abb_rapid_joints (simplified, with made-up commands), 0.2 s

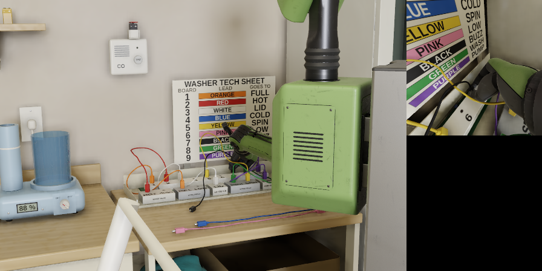R joints 33 48 53 -59 109, 560 -711 65, 63 -23 -74, -36 -93 -3, 2, tips 16 34 125, 16 57 126, 7 45 65, -10 42 58. Torso joints 677. Base. Camera -242 1026 542, 46 -87 -19, -88 -47 -1
MoveAbsJ [33.2,48.0,53.2,-58.7,109.4], v10, fine, tool0;
g_MoveTo 1.6;
Set_thumb [15.5,34.0,124.5];
Set_index [16.1,56.7,125.6];
Set_middle [6.7,44.5,64.9];
Set_ring [-9.7,42.1,57.5];
Set_torso [677.0];
Set_base [0.0,0.0,0.0];

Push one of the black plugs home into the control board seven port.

MoveAbsJ [33.1,47.6,51.9,-57.4,109.2], v40, fine, tool0;
g_MoveTo 0.0;
Set_thumb [19.5,68.9,107.6];
Set_index [23.2,23.2,106.6];
Set_middle [6.7,44.4,65.0];
Set_ring [-9.8,42.1,57.4];
